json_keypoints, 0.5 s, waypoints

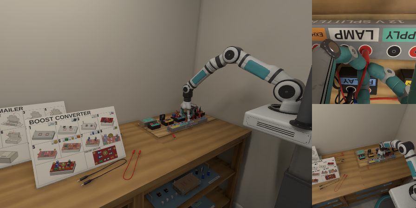R 689 39 73, 2 -8 -100, 82 57 -3, 3, tips 0 -10 132, 104 -34 136, 7 9 133, -5 6 132, -103 -33 138. Base. Camera -197 1065 570, 75 -59 -28, -61 -79 4
{"arm": {"points": [687.2, 48.0, 192.3, 679.6, 32.0, 73.1, 698.8, 45.2, 72.3], "thumb": [0.0, -9.6, 131.8], "index": [104.0, -33.6, 136.4], "middle": [7.1, 9.3, 132.8], "ring": [-5.0, 5.9, 131.9], "little": [-102.6, -33.1, 137.7]}, "base": [0.0, 0.0, 0.000]}

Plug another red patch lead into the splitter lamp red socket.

{"arm": {"points": [684.6, 47.6, 172.0, 677.9, 32.1, 52.7, 694.4, 43.5, 52.0], "thumb": [0.0, -0.8, 126.4], "index": [96.5, -31.2, 141.5], "middle": [0.4, 1.2, 126.8], "ring": [-0.2, 0.0, 125.9], "little": [-96.8, -31.6, 141.2]}, "base": [0.1, 0.4, 0.000]}
